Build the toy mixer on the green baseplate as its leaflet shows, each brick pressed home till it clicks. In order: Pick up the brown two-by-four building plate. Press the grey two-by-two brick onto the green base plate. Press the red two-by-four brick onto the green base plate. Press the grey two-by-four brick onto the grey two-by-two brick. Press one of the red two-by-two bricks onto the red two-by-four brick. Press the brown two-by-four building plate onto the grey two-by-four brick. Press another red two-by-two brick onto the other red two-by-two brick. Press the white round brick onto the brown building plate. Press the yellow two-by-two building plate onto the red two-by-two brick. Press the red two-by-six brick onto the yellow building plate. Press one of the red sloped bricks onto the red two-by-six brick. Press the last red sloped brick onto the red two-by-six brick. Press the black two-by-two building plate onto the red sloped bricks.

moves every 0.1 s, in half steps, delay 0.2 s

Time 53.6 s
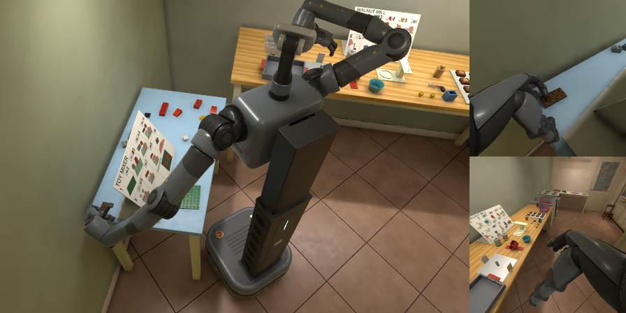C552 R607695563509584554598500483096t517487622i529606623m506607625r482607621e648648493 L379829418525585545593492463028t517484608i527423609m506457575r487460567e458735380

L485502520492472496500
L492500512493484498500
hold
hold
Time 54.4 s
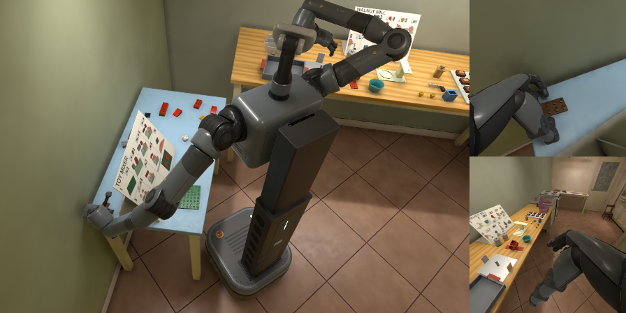C552 R607695563509584554598500483096t517487622i529606623m506607625r482607621e648648493 L375830422519587546598487485028t517484608i527423609m506457575r487460567e457732379

L502510506t500497500i500505500
L500508500t500498500i500506500
L500506500500500500500t500498500i500506500
Lt500498500i500506500
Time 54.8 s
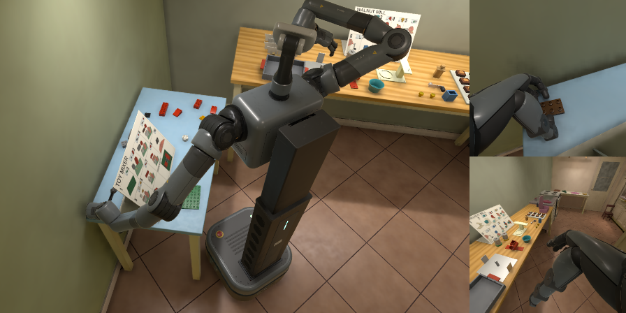C552 R607695563509584554598500483096t517487622i529606623m506607625r482607621e648648493 L375832425510589544600492494020t517479608i526428609m506457574r487460567e459734378

Lt500497500i500506500
Lt500502500i500506500
Lt500500499i500502499
L502504499t500496499i500504498m500500499r500500498
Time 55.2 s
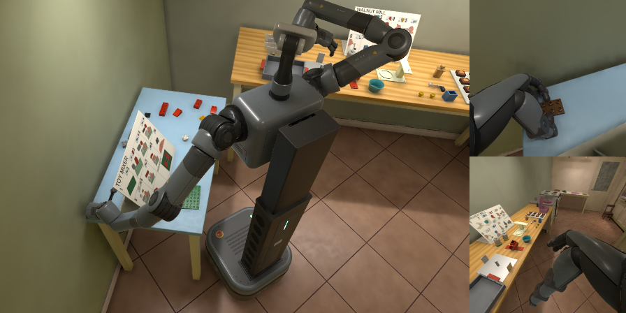C552 R607695563509584554598500483096t517487622i529606623m506607625r482607621e648648493 L375832425509590543600492495015t517477608i526435610m506457574r487460567e459734378

L502502499500500500500i500502498m500500498r500500497
L500498500t500495499i500504498m500500497
L498494501i500506497m500500497r500500497
L499492498t500496498i499507497m500500497
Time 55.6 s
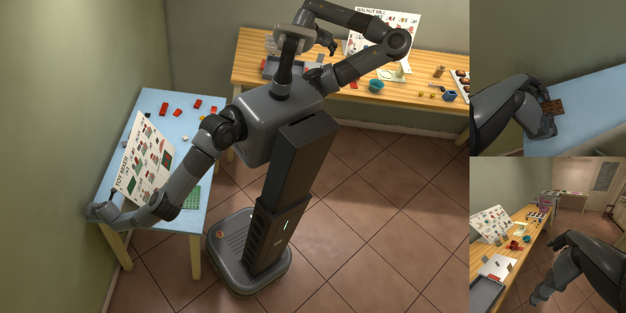C552 R607695563509584554598500483096t517487622i529606623m506607625r482607621e648648493 L375832425509590543600493495014t518476608i526435610m506457572r487460564e459734378

L502492480503502495500m500500497r500500497
L503490456509504489500t501497498i500506497m500500497r500500497
L502474431518506490500m500500497
L499454415527506495500m500500497r500499498
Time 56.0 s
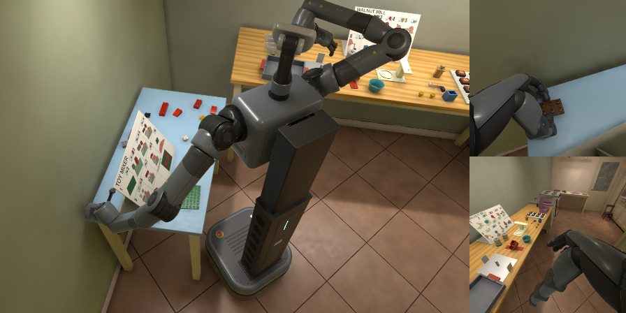C552 R607695563509584554598500483096t517487622i529606623m506607625r482607621e648648493 L375830422512589545599490494014t517476608i526434610m506457569r487460561e459732377

L502434421532506504500m500499498r500499498
L503420438536504515500t500496498i499508497m500499498e541502471
L504408458532504523500t500495498i499509496r500499498e548498467
L508402475527504527500t501494498i499510496e551492465
